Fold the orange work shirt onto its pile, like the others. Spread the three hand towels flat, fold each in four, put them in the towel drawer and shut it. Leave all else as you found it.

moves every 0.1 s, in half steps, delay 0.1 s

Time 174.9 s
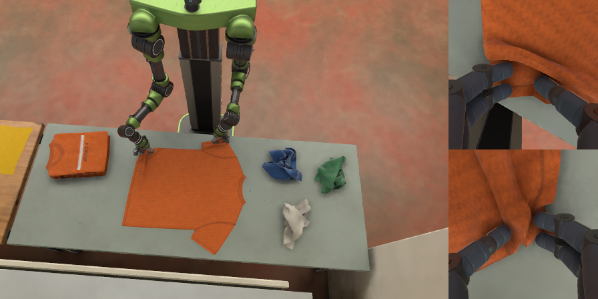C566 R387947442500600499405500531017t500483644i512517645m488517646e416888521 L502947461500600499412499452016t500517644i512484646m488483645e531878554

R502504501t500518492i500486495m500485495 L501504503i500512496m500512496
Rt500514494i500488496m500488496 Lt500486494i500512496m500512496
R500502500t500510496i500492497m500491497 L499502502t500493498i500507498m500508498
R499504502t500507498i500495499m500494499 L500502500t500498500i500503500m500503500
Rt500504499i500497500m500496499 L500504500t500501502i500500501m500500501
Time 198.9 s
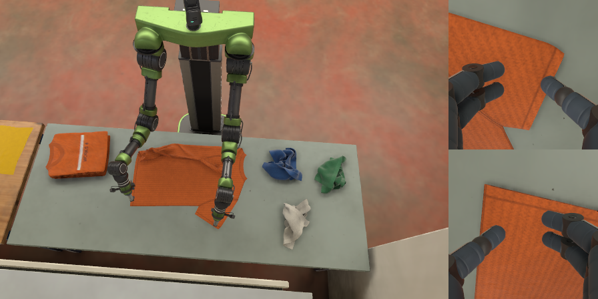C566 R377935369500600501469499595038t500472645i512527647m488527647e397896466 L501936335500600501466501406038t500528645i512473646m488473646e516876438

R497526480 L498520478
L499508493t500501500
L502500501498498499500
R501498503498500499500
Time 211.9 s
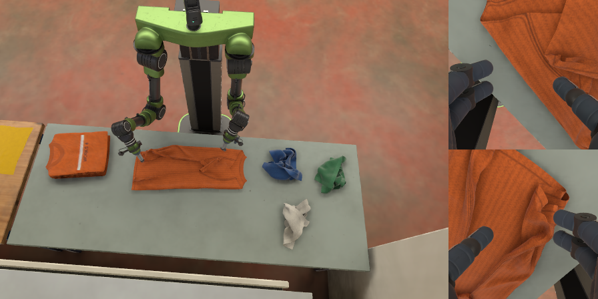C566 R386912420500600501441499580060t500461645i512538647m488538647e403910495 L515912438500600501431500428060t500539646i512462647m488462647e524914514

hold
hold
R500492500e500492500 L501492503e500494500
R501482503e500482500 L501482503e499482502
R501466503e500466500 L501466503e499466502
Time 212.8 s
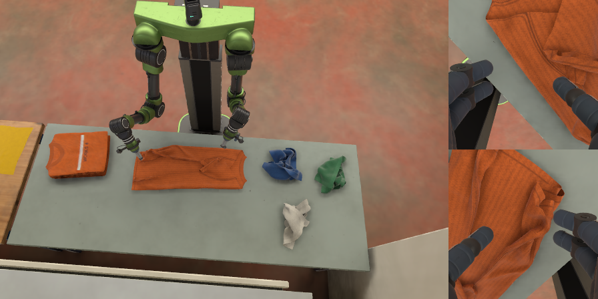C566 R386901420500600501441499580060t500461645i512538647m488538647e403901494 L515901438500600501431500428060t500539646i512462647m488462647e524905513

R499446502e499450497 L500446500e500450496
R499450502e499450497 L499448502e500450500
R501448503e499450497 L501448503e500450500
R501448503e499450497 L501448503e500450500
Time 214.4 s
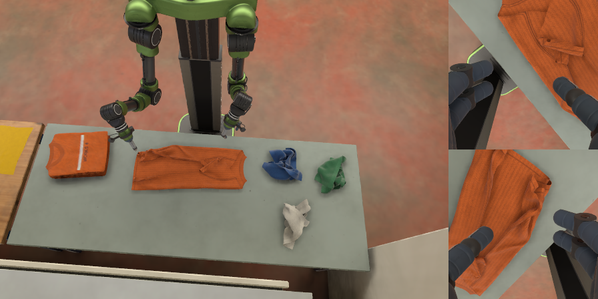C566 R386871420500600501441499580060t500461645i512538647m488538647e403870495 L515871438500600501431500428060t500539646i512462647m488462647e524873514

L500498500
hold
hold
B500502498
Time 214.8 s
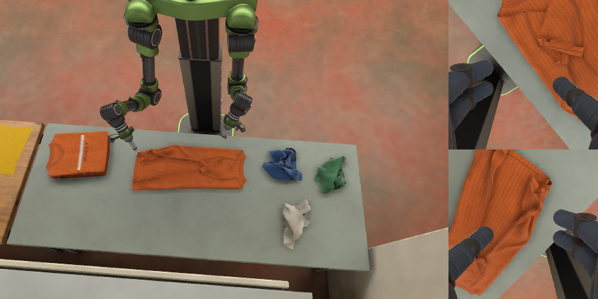C566 R386871420500600501441499580060t500461645i512538647m488538647e403870495 L515871438500600501431500428060t500539646i512462647m488462647e524873514

B499509493
B498519485
B498529477
B497538470
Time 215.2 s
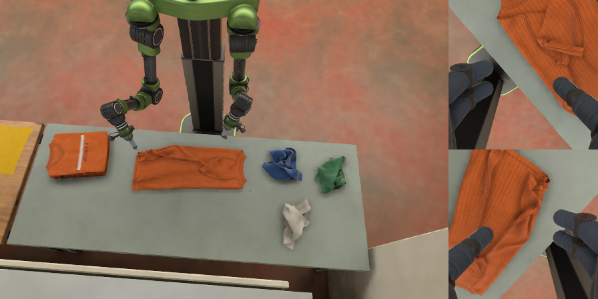C566 R388871424500600501444500583060t500461645i512538647m488538647e409870498 L517871436500600501428501431060t500539646i512462647m488462647e531873512

B496546464
B496553458
B497559453
B497562450
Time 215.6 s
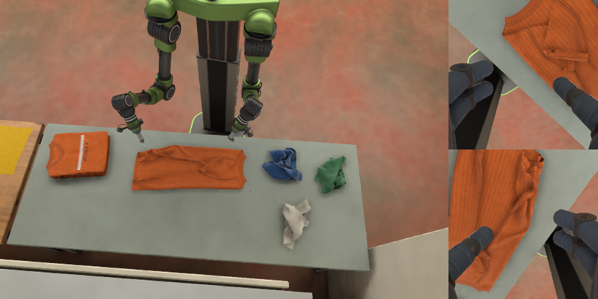C566 R398871435500600501455500589060t500461645i512538647m488538647e428870505 L529871431500600501420500440060t500539646i512462647m488462647e550873504

B497564449
B496566448
B496566448
B496563449
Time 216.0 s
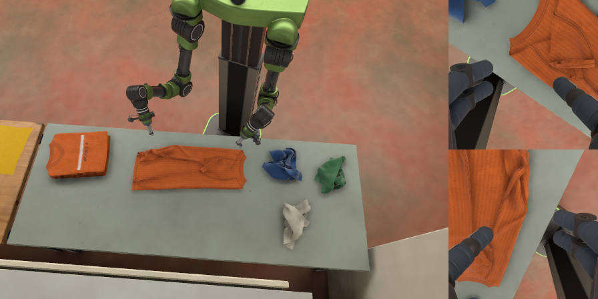C566 R412871446500600501470499595060t500461645i512538647m488538647e452870511 L540871421500600501411500454060t500539646i512462647m488462647e573873490

B497559452
B497554457
B497548462
B497541467
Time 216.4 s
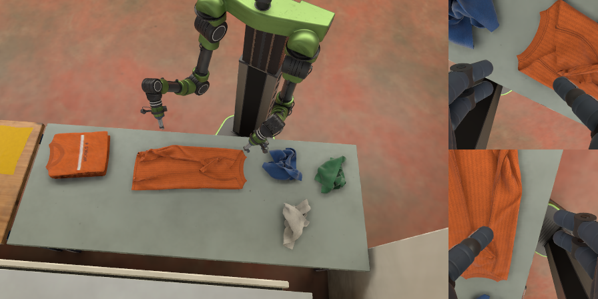C566 R426871454500600501483499599060t500461645i512538647m488538647e474870513 L549871412500600501406500466060t500539646i512462647m488462647e590873476

B497532474
B498522482
B499513490
hold
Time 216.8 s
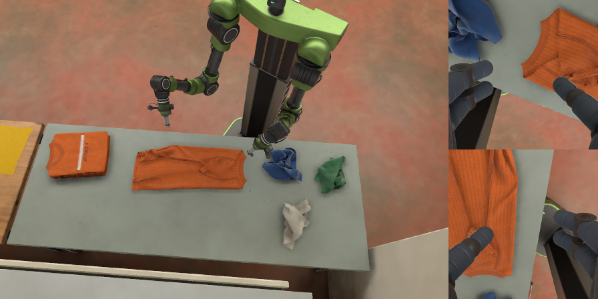C566 R432871457500600501489499599060t500461645i512538647m488538647e483870514 L552871408500600501404500472060t500539646i512462647m488462647e597873469

hold
hold
hold
hold
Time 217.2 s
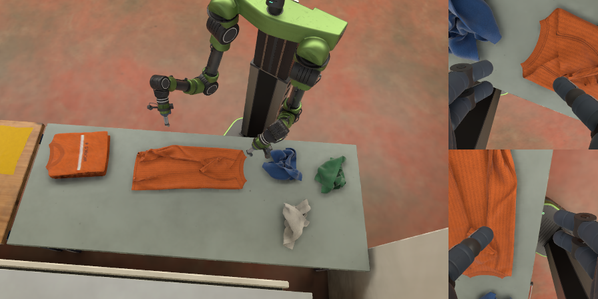C566 R431871458500600501489499599060t500461645i512538647m488538647e483870514 L551871408500600501404500472060t500539646i512462647m488462647e597873469

hold
R520508497500496500500 L499510497500502500500
R537520495500490500500t500501500i500499500m500499500 L491520495500504500500t500499500i500501500m500501500
R562534491500482500500 L484534491500508500500
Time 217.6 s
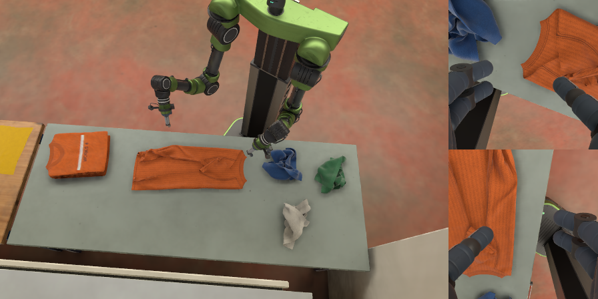C566 R434872457500600501487499599059t500461645i512538647m488538647e485870514 L551873408500600501404501473060t500539646i512462647m488462647e598873470

R580544487500476500500 L479544488499510502500
R593550485500474500500t500504500i500497500m500497500 L477550488499512502500t500496500i500503500m500503500
R596552482500474500500t500502500i500498500m500498500 L476552485499512502500t500498500i500502500m500502500
R598554483498474499500t500505500i500496500m500496500 L476554485500512500500t500495499i500504499m500504499
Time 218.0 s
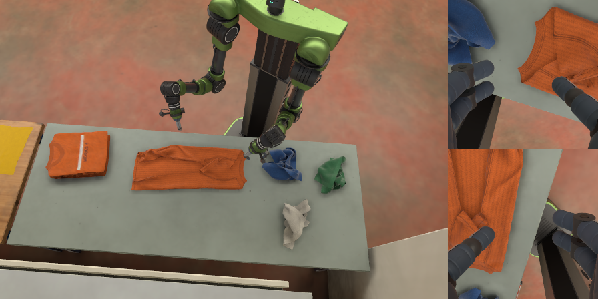C566 R449881454500600501472499596055t500464645i512536647m488536647e496872520 L547881405500600501402500479055t500536646i512464647m488464647e599873471

R596554482498472499500t500501500i500499500m500499500 L475554484500512500500t500499500i500501500m500501500
R595554484498472499500 L474554486497512501500
R595554484498472499500m500499500 L474552486497512501500i500500501m500500501
R595554484498474499500 L475552487499512502500i500501500m500501500
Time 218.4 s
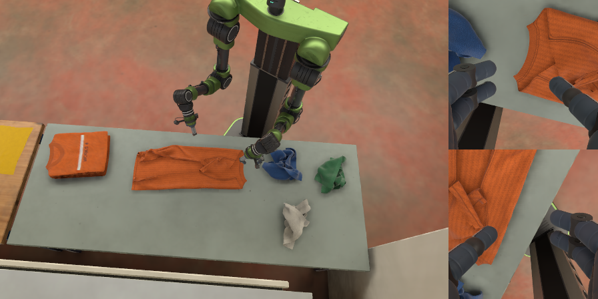C566 R466891450500600501456499590052t500465645i512534647m488534647e504873528 L542891402500600500401500487053t500535645i512465647m488465647e599873471

R595552484498474499500t500501500i500499500 L476552485499512502500t500499500
R595552484500474500500 L476552485499512502500
R595554484500472500500 L475554487500512500500
R595554484498472499500t500504499i500497499m500496499 L474554486500512500500t500496499i500504499m500503499
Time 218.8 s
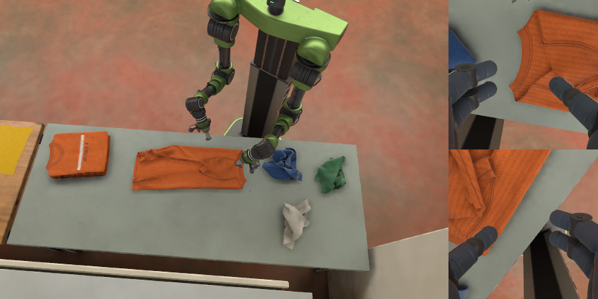C566 R483901447499600501442499581051t500466645i512534647m488534647e507873535 L537901399500600500400500494051t500535646i512466647m488466646e598873469

R595554484498472499500t500502500i500498500m500498500 L474554486500512500500t500498500i500502500m500502500
R595554484498474499500t500504499i500496499m500496499 L475552484499512502500t500495500i500504500m500504500
R595554484499474497500t500500501i500499500m500499500 L476552485499512502500t500500501i500501500m500501500
R595554484499474497500 L475552487499512502500t500497500i500503500m500502500
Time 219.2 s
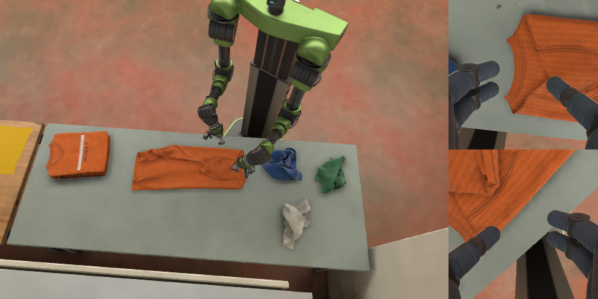C566 R500911444499600501429499570045t500469645i512531646m488530646e507873538 L533911396500600501400500502045t500531645i512470646m488469646e596873466

R594554483498472499500 L475554487497512501500t500501500i500500501
R590558485498474499500i500500501 L474558488497512501500i500500501
R586564488498478499500t500501500 L478566490500510500500i500499500
R580574491i500499500 L481574494500506500500
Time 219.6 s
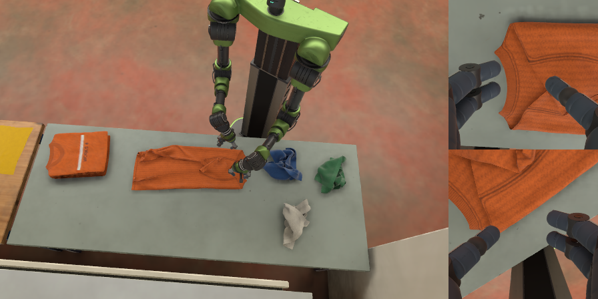C566 R516921441499600500418499558046t500468646i512531647m488531646e505873537 L528921394500600500400500509045t500532645i512470647m488470646e594873463

R572580494 L483578498
R557572497 L487570502m500500501
R539556499 L491554504
R522532501 L495532502
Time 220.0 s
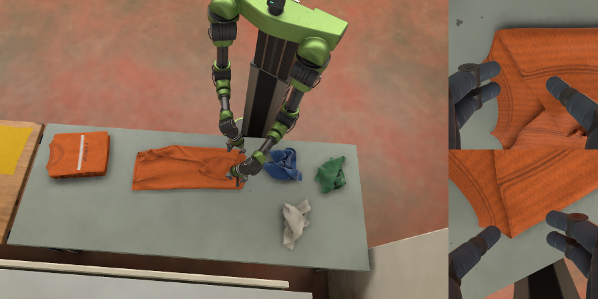C566 R527934439499600500417499556045t500468646i512530646m488531646e504873535 L525934393500600500401500510045t500532645i512469647m488470647e593873462

hold
L499502502
hold
L501498503
hold
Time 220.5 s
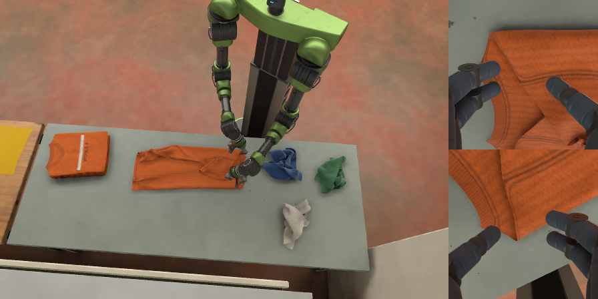C566 R528936439500600500417500556045t500468646i512530646m488531646e504873535 L525936393500600500401500510045t500532645i512469647m488470647e592873462

hold
R499498502
L499498502
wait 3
R501506503500496500500 L502506501
R504514502500494500500 L504514500
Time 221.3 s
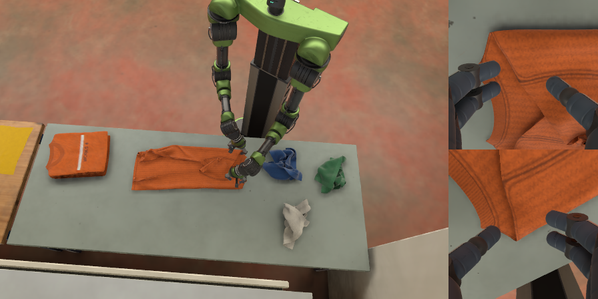C566 R528936439500600500417500556045t500468646i512530646m488531646e504873535 L525936393500600500401500510045t500532645i512469647m488470647e592873462

R505524503500490500500 L506524497
R508530502500488500500 L509530496
R507536504500486500500 L510534494
R507536504500486500500 L510534494
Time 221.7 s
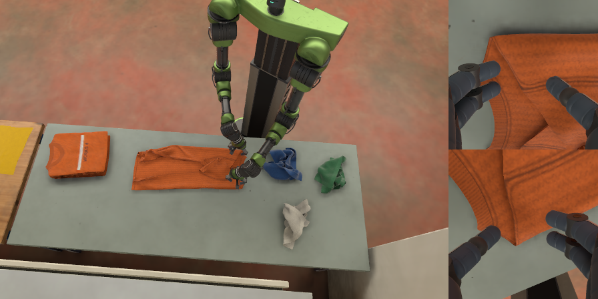C566 R529941440499600500413500550045t500468646i512530646m488531646e504873533 L526941392500600500401500510045t500532645i512469647m488470647e592873461

R507530504500488500500 L509530496
R506522501500490500500 L506522497
R504512502 L504512500
hold
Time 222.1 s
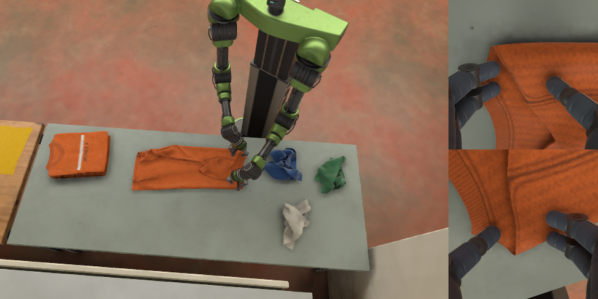C566 R530946440499600500410499544045t500468646i512530646m488531646e504873531 L527946391500600500401500510045t500532645i512469647m488470647e592873460

hold
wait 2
R499502502 L499500502
R500504500 L499504502
R500506500 L500506500
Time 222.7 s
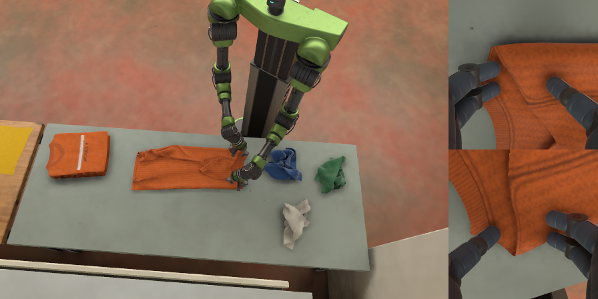C566 R530946440499600500410499544045t500468646i512530646m488531646e504873531 L527946391500600500401500510045t500532645i512469647m488470647e592873460

R502508501 L502506501
R501508503t500504499i500498500m500498500 L501508503t500497499i500503499m500504499
R498506504t500512497i500492499m500492499 L498508504t500489498i500508499m500509498
R495506504t500520494i500485497m500485497 L496506503t500481495i500515497m500516496
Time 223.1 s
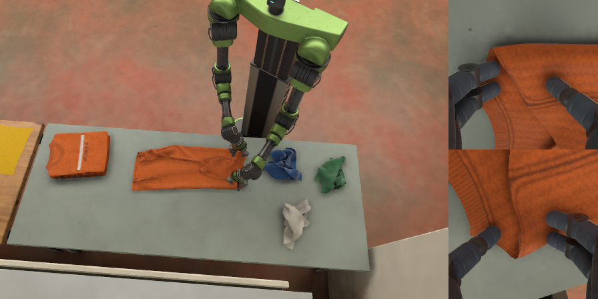C566 R530947440499600500410499544043t500470645i512530646m488530646e504873531 L527947391499600500401499510043t500531645i512471646m488471647e591873460

R493506505t500526490i500479494m500479494 L496504503t500474491i500520495m500520494
R494504506t500521492i500481495m500481495 L496504503t500477491i500519494m500519494
R494502506t500513496 L494502503t500486496i500513497m500513497
R494502506t500505500i500493499m500493499 L494502503t500495500i500507499m500507500
